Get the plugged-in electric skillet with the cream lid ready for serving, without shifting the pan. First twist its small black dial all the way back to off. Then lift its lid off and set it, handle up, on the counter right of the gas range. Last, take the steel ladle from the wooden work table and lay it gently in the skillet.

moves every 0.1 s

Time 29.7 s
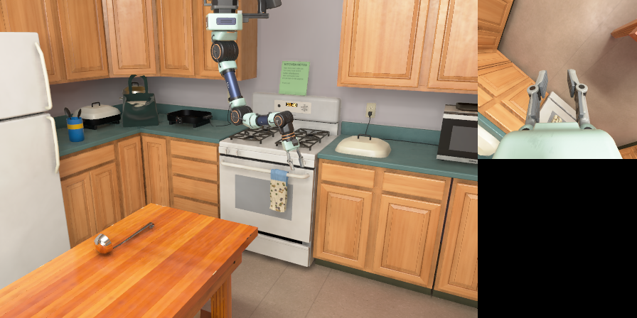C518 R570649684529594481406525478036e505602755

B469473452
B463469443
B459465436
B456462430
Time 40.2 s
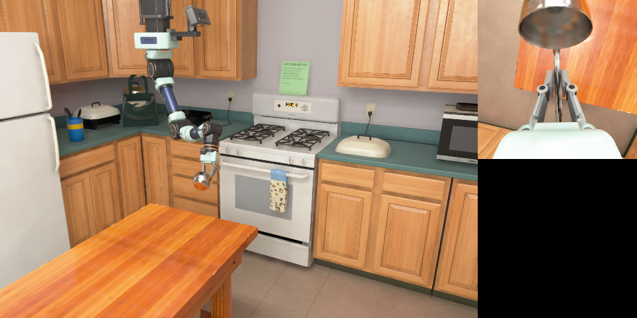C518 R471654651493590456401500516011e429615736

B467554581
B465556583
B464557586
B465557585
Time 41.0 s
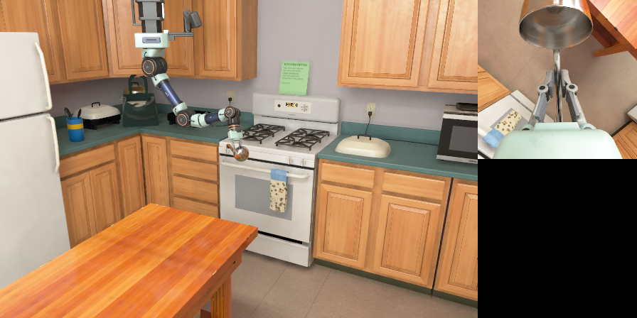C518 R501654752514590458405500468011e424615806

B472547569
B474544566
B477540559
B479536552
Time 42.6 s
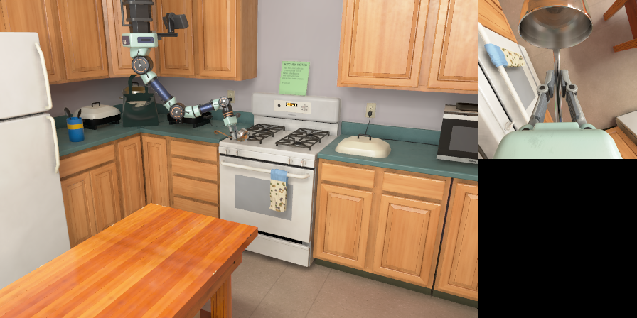C518 R496654847530590468427500431011e403615865

B526535555
B528540561
B531544567
B533548573
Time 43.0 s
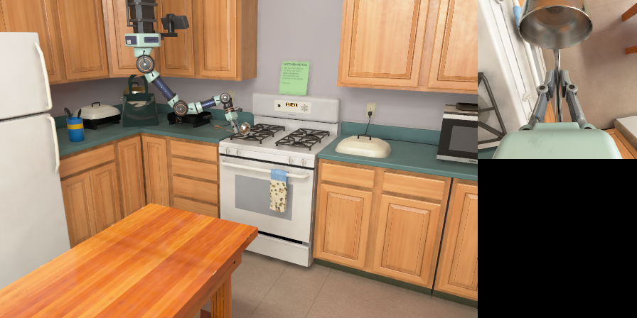C518 R497654893536590474441500419011e402615894

B535549576
B536552580
B537553581
B538555584
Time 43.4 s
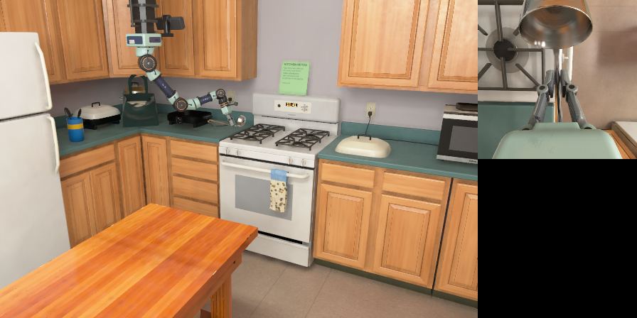C518 R486654953541590483461500408011e394615932

B538556585
B538557586
B538555583
B537552580
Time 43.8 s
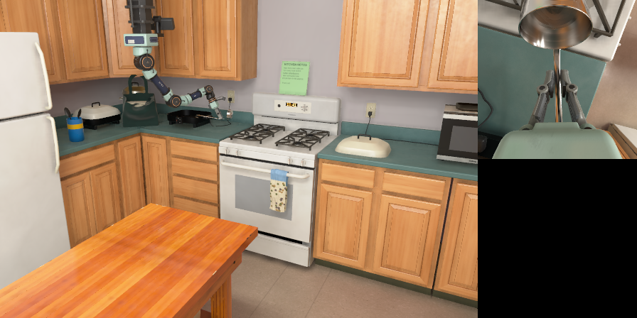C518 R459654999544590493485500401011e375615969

B535550578
B534549575
B531545569
B530542564
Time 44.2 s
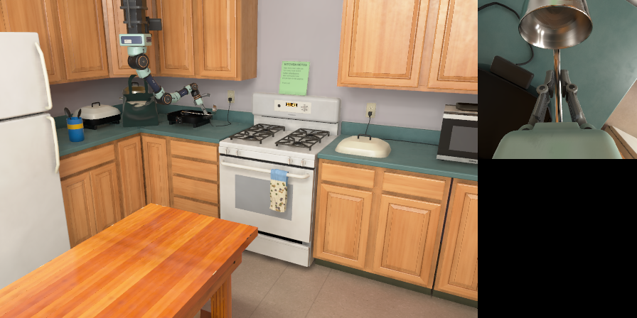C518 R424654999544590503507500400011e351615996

B527537558
B523532550
B520527542
B517522535
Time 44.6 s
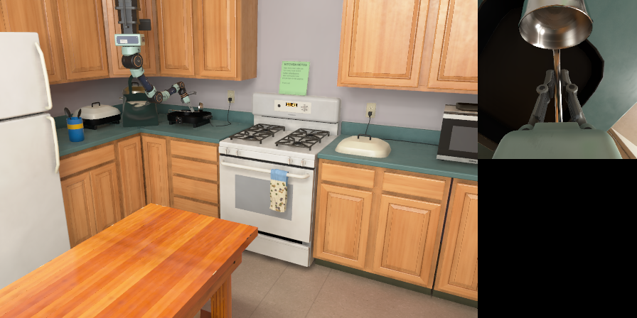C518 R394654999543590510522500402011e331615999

B513517527
B509511518
B505505509
hold
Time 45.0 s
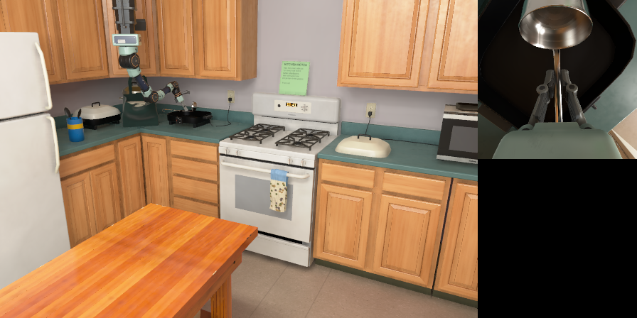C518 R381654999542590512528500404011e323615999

hold
hold
hold
R502500501
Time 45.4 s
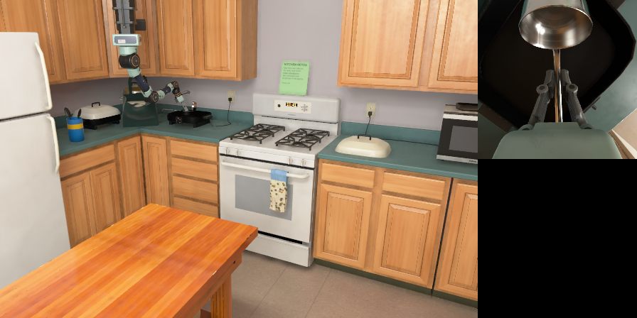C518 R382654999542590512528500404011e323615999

R511501506
R523503512500501500500
R532504516
R534508516500502500500
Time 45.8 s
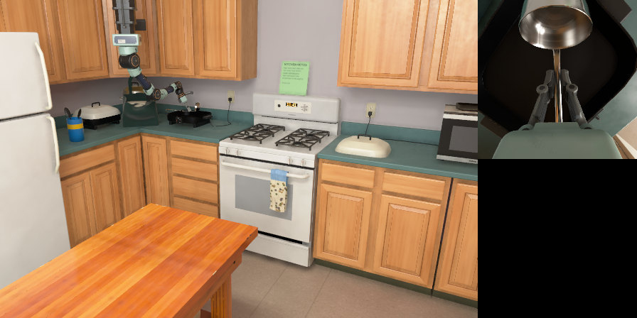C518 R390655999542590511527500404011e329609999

R528517514
R521526511501501499500
R510529505501501499500
R504527501
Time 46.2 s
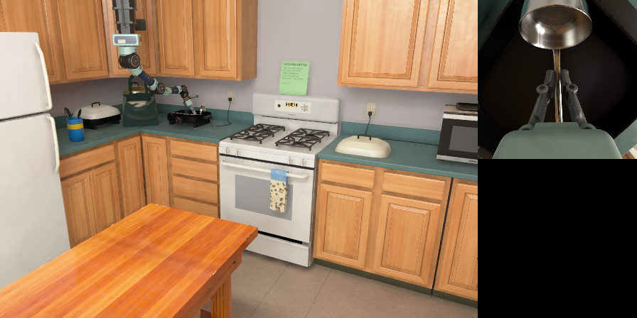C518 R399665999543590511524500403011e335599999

R500521500500501500500
R500515500
R500510501
R499509500
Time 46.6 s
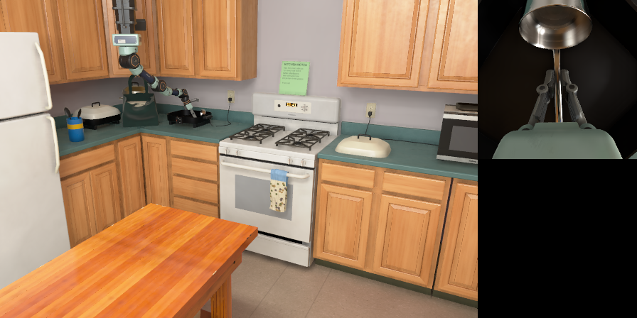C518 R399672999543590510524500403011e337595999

hold
hold
R500500499
hold
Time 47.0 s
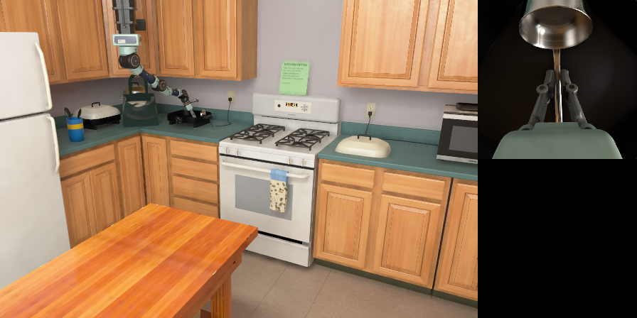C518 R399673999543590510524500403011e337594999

hold
hold
hold
R501501500
hold
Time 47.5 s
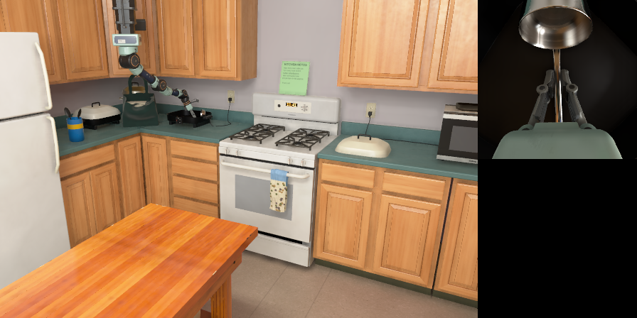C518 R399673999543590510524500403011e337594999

R501501499
hold
hold
R500501499500500500540
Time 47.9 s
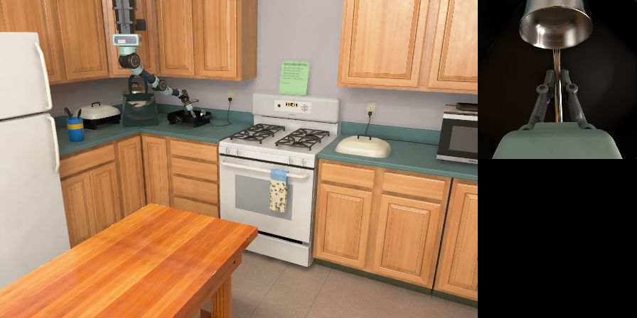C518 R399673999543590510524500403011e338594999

R500500499500500500540
R500500499500500500540
R499499500500500500540
R495490499500500500540
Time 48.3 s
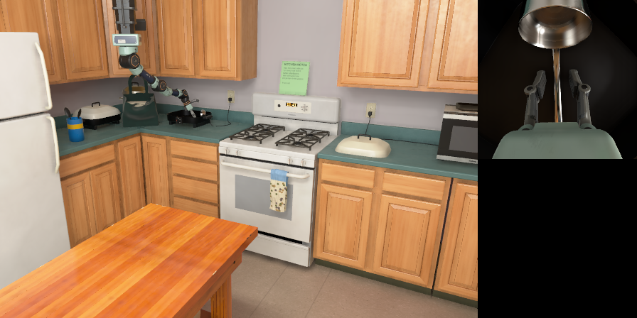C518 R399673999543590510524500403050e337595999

R491480498500500500540
R484469495500500500539
R479462492
R475465483
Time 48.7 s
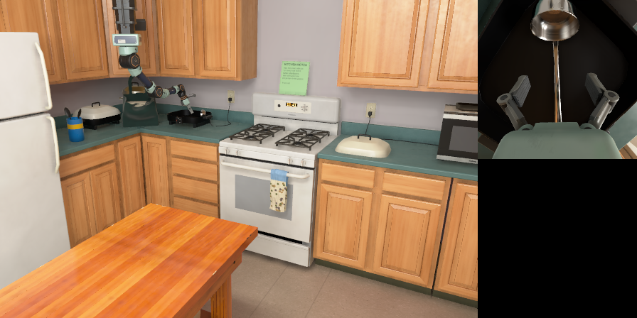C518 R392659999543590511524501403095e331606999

R473472474
R471478467
R472483466
R475486468
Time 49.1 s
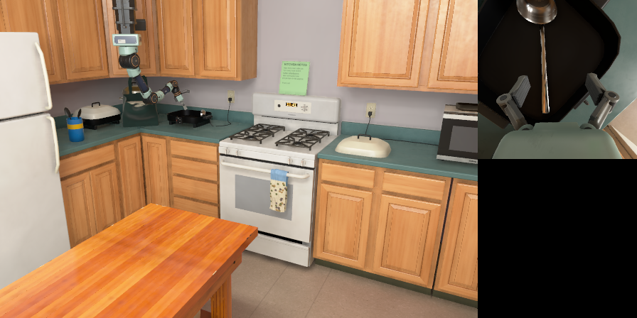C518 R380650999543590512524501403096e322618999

R481489474
R489494485
R496498494
hold
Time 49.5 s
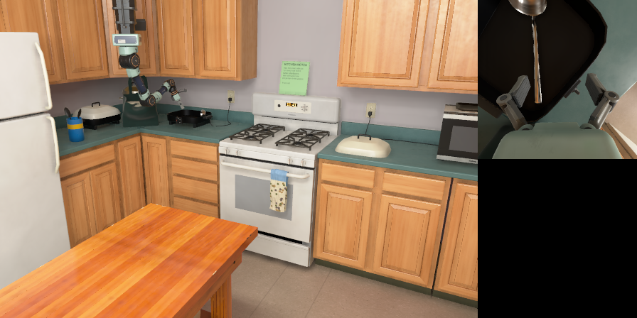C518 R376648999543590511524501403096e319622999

R500500500
hold
hold
hold
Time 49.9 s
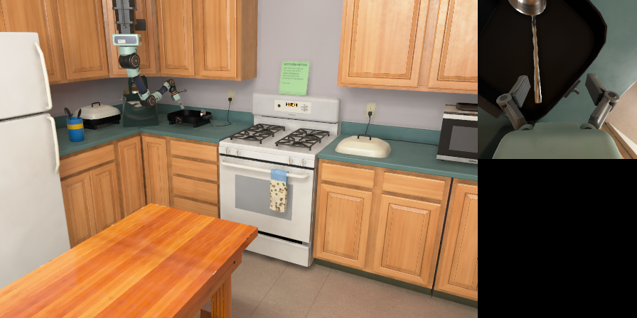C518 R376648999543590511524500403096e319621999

hold
hold
hold
hold
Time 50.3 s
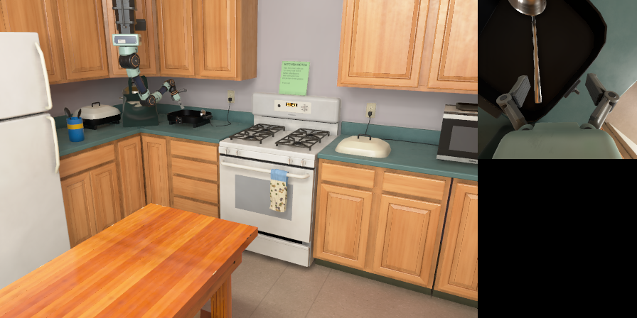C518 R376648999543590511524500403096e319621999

done
